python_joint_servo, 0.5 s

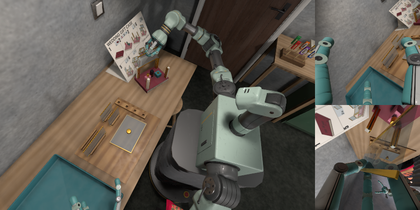R joints 64 81 -43 93 -89 92 20, 480 -417 250, 41 60 -69, -82 57 0, 0, tips 0 -10 146, 6 4 145, -6 3 146. L joints 19 46 32 119 -103 87 -142, 458 336 322, 68 -73 -7, -73 -68 -10, 142, tips 0 82 147, 71 -41 147, -71 -41 147. Torso joints 282. Camera 332 302 928, 1 -50 -86, -96 -24 13
right.servo_j([1.117, 1.410, -0.743, 1.627, -1.546, 1.611, 0.353])
right.gripper.move(0.000)
right.move_thumb(0.000, -0.010, 0.146)
right.move_index(0.006, 0.004, 0.145)
right.move_middle(-0.006, 0.003, 0.146)
left.servo_j([0.332, 0.802, 0.559, 2.070, -1.793, 1.523, -2.483])
left.gripper.move(0.142)
left.move_thumb(0.000, 0.082, 0.147)
left.move_index(0.071, -0.041, 0.147)
left.move_middle(-0.071, -0.041, 0.147)
torso.move(0.282)

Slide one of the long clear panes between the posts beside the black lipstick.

right.servo_j([1.080, 1.432, -0.759, 1.515, -1.527, 1.620, 0.228])
right.gripper.move(0.006)
right.move_thumb(0.001, 0.006, 0.137)
right.move_index(-0.011, -0.006, 0.133)
right.move_middle(0.008, -0.011, 0.134)
